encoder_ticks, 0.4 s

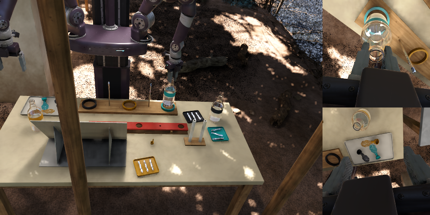R joints 43 12 33 99 0 36 -43, 321 -432 373, 0 0 -100, 0 -100 0, 94. L joints 67 23 44 124 -1 -10 -36, 141 379 235, 0 0 -100, 50 -86 0, 26. Torso joints 870. Base. Camera 1457 138 1071, -77 12 -62, 7 99 10
2537,2188,2423,3173,2048,2458,1559,94,2812,2305,2548,3457,2033,1929,1643,26,870,0,0,2048

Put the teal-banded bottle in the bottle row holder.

2537,2187,2423,3173,2048,2457,1559,94,2810,2304,2548,3458,2035,1931,1642,16,870,0,0,2048
